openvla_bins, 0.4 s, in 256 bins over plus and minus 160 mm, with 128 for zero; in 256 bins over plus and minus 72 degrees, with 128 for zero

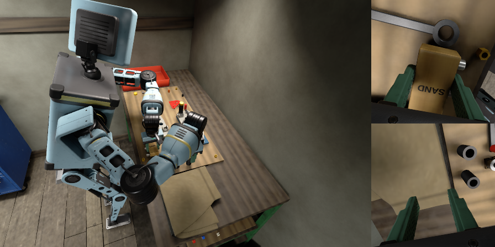R 24 149 886, -8 74 67, -34 -65 68, 41. L -186 141 1094, -9 74 66, -93 18 -32, 49. Base. Camera 903, 9 -74 -67

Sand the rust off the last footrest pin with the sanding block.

128 128 128 128 128 128 96 124 121 135 128 128 128 90 128 128 128
